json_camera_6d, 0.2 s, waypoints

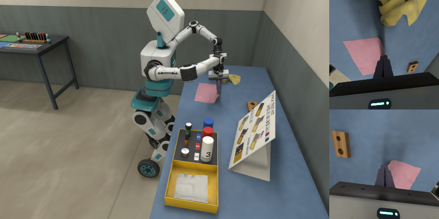R 383 -121 1567, 18 76 62, -97 3 24, 2. L 427 -267 1757, 8 99 14, 97 -5 -22, 2. Base. Camera 888, -1 -82 -57
{"right": {"position": [0.383, -0.121, 1.567], "rotation": [-0.166, 0.646, -0.745, -0.969, 0.033, 0.244], "gripper": 0.002}, "left": {"position": [0.427, -0.267, 1.757], "rotation": [0.208, -0.159, 0.965, 0.975, -0.050, -0.219], "gripper": 0.002}, "base": [0.000, 0.000, 0.000]}

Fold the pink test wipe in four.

{"right": {"position": [0.400, -0.106, 1.573], "rotation": [-0.163, 0.642, -0.749, -0.966, 0.050, 0.253], "gripper": 0.000}, "left": {"position": [0.443, -0.252, 1.764], "rotation": [0.209, -0.164, 0.964, 0.972, -0.071, -0.222], "gripper": 0.004}, "base": [0.000, 0.000, 0.000]}
